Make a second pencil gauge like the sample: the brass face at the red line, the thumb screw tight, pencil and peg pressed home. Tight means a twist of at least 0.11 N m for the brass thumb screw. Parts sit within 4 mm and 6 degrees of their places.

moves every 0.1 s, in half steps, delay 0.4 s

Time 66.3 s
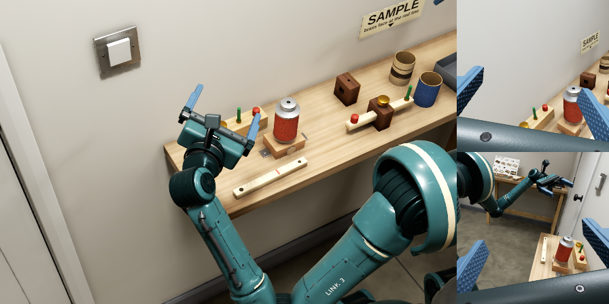C550 R620692495421507440442462572110e699743492 L501703450528507596589535472110e526753362

hold
B500501500
B499504501
B498508502
B496513504
B495517505
B494521506
B493525506
B492528507
B491531508
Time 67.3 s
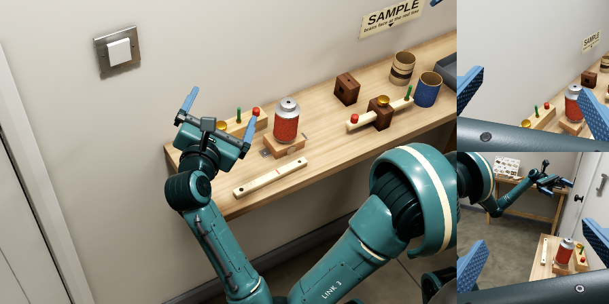C550 R617692493421507439442462572110e696743490 L499703447527507596589535472110e523753360

B491533510
B490536510
B489538510
B489539510
B489539511
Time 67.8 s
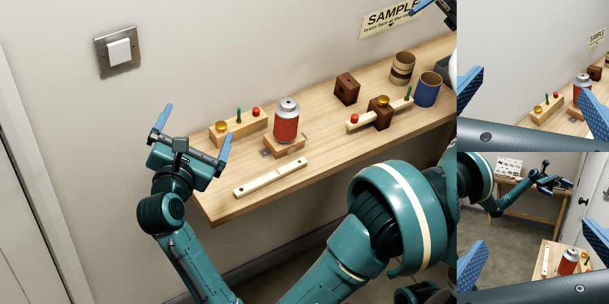C550 R603692484422507437440462570110e682743484 L486703436525507597590535474110e513753349

B489539511
B488540511
B489540511
B489539510
B490536510
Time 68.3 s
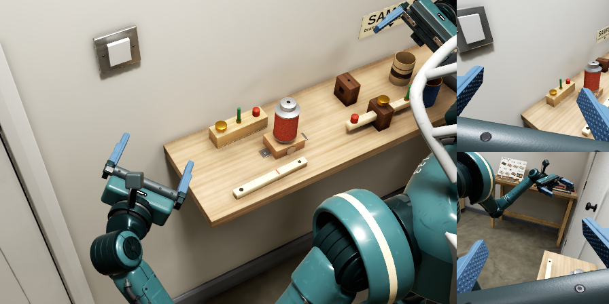C550 R583692471425507434437462568110e662743474 L469703418521507597591535478110e499753333

B490534509
B491532509
B492530508
B493526507
B493522506
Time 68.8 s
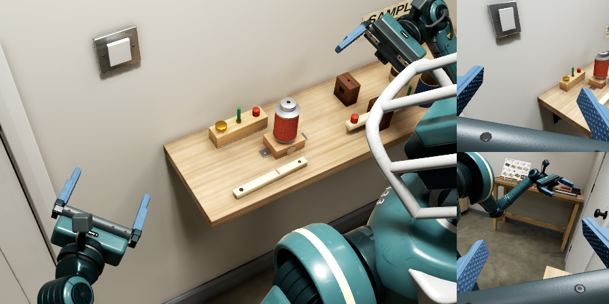C550 R565692458427507432435462566110e643743462 L452703401518507598592535481110e484753315

B494519505
B496515504
B497511503
B498506502
hold
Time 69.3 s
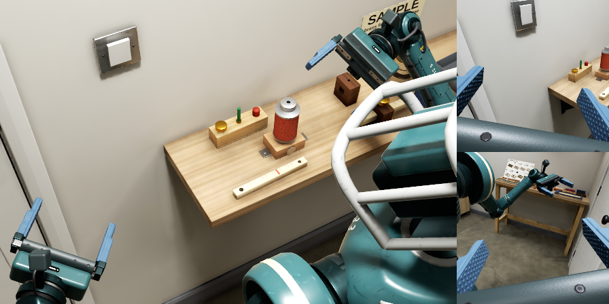C550 R549692446429507430433462564110e628743454 L438703386515507599592535484110e474753302

hold
hold
hold
hold
R502494512498508496460 L520498518494506500460
